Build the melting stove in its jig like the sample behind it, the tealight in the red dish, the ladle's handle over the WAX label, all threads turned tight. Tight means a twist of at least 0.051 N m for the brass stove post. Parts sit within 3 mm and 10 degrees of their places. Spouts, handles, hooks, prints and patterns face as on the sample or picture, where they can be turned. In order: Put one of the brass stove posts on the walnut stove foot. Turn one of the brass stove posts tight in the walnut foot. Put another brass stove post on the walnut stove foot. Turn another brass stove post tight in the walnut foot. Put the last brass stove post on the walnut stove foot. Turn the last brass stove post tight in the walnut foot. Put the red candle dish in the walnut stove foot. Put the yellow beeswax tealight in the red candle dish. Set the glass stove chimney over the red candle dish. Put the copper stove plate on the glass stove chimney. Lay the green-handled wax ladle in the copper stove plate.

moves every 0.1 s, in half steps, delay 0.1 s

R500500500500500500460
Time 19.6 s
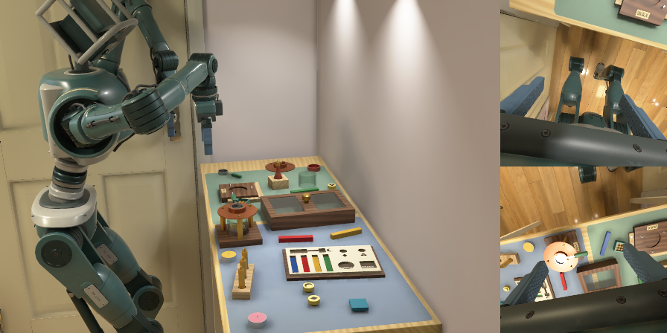C519 R466622650500600500487500599110e439580581 L431634729500600500513500401110e396533777

R504506487500504500460
R512514465500510500460
R520524442500516500460
R527532422500520500460
R531536409500526500460
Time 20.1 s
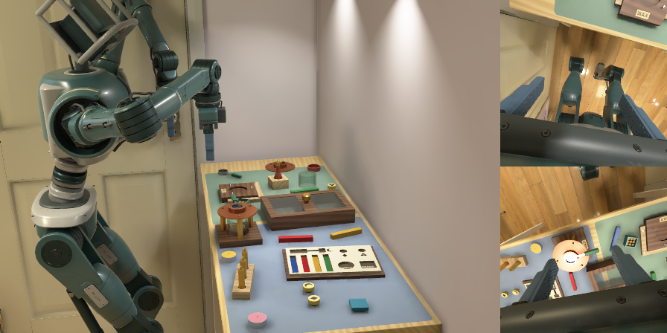C519 R471628636500600500500500600065e433586574 L431634729500600500513500401110e396533777

R533540401500528500460
R535542396500528500500
R536542394500530500500
R537540396498530500500
R537540396498528498500
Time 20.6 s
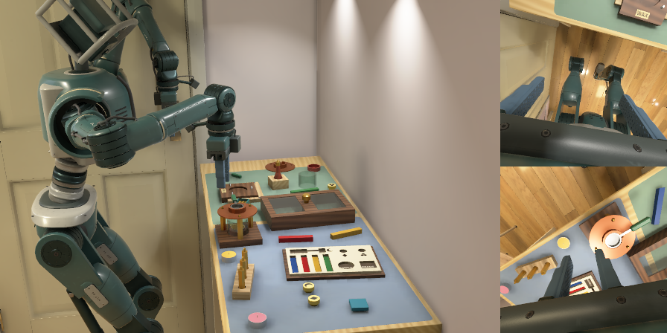C519 R479638611499600500525500597029e420595565 L431634729500600500513500401110e396533777

R537542398500528498500
R536540402500528500500e481506493
R531538411498524500500
R529534420498522498500
R521534437500520498500
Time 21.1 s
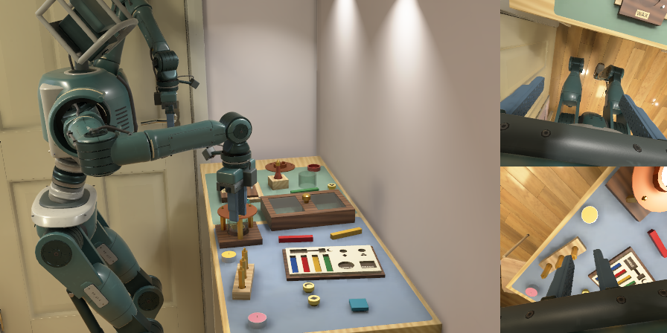C519 R488649585499600500548500588029e416598563 L431634729500600500513500401110e396532777

R516534454500516498500
R511534472500512500500
R506528487500508500500
R503518495
R500508500
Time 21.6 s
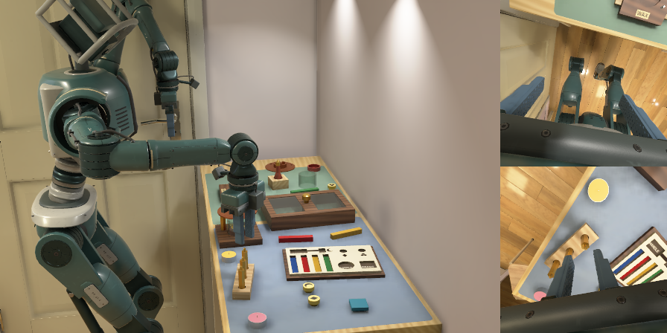C519 R491657578500600501556500583029e416599563 L431634729500600500513500401110e396532777

hold
hold
R500502500
R499520504
R499540508498496500500
R499550508498494500500
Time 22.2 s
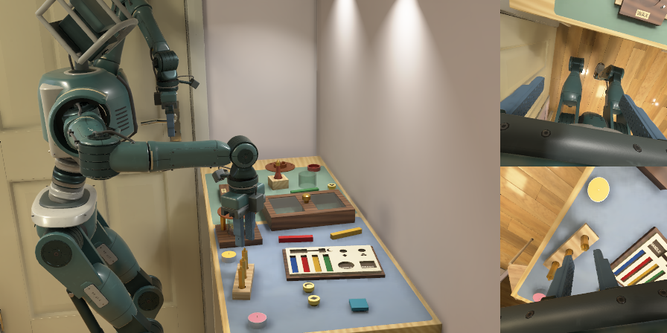C519 R490660579500600500556500583029e417600563 L431634729500600500513500401110e396532777

R499550504500494500500
R498542500
R500530500
R500516500
hold
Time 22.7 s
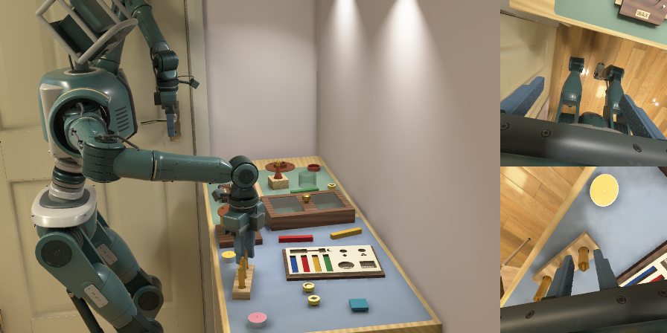C519 R491671579500600500553500585029e418601564 L431634729500600500513500401110e396532777

R500500500
R500500500500500500495
hold
R500500500500500500495
hold
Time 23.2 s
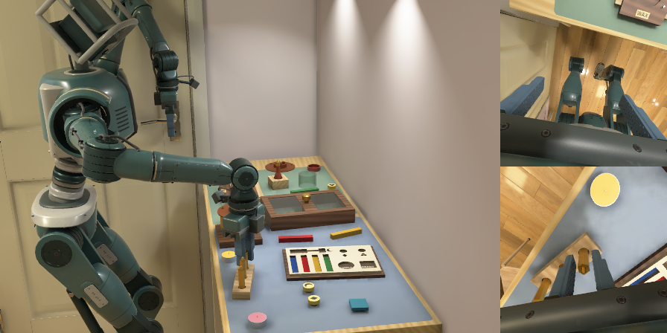C519 R490671579500600500553500585020e418601564 L431634729500600500513500401110e396532777

R500500500500500500495
hold
R500500500500500500495
hold
hold
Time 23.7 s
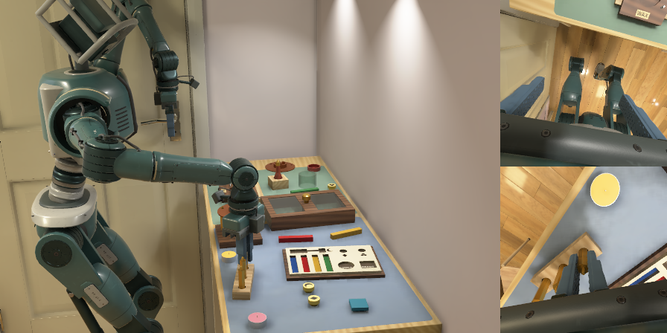C519 R490671579500600500553500585013e418601564 L431634729500600500513500401110e396532777

hold
R500474500500500500496
R500446500
R502418500
R501402506500498500500
R502402532500486500500e505476505
